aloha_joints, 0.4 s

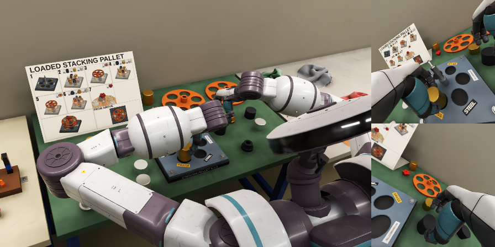R joints 112 47 -69 118 -129 89 -114, 746 -126 89, 1 0 -100, 100 0 1, 62, tips 21 17 153, 34 99 155, 9 100 154. L joints 120 43 -79 134 55 -109 102, 617 90 93, 0 0 -100, -94 -33 0, 41, tips 21 -28 153, 34 -88 155, 8 -89 155. Torso joints 280. Base. Camera -185 485 921, 70 -34 -63, -37 -92 8
[2.089, 0.743, -1.374, 2.341, 0.958, -1.900, 1.775, 0.34, 0.021, -0.028, 0.153, 0.034, -0.088, 0.155, 0.008, -0.089, 0.155, 1.948, 0.817, -1.210, 2.068, -2.249, 1.547, -1.997, 0.52, 0.021, 0.017, 0.153, 0.034, 0.099, 0.155, 0.009, 0.100, 0.154, 0.280, 0.000, 0.000, 0.000]

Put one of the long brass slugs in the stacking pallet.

[2.145, 0.751, -1.444, 2.343, 0.974, -1.858, 1.807, 0.22, 0.024, -0.059, 0.144, 0.032, -0.072, 0.150, 0.008, -0.074, 0.150, 1.949, 0.818, -1.209, 2.070, -2.248, 1.548, -1.997, 0.52, 0.022, 0.017, 0.153, 0.034, 0.100, 0.154, 0.009, 0.100, 0.155, 0.280, 0.000, 0.000, 0.000]
